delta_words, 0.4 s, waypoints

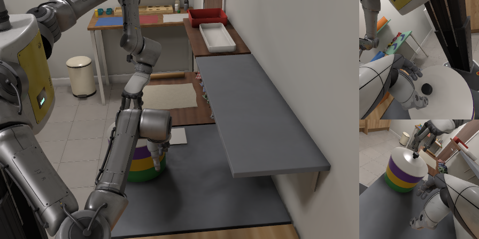R -91 700 871, 0 100 0, 0 0 100, 59, tips 12 13 134, 26 88 135, 7 89 135, -11 43 71. L -187 661 1104, 0 100 0, 46 0 89, 53, tips 13 -16 134, 26 -86 136, 7 -86 135, -10 -43 71. Base. Camera 919, -1 54 84, 100 3 0

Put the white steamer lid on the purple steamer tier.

R right 1 up 1 near 1 open 4t499497500i500503500m500503500r500501500 L right 6 up 16 away 13 ccw 5 open 7t499505500i500497500m500497500r500500500 B500500500
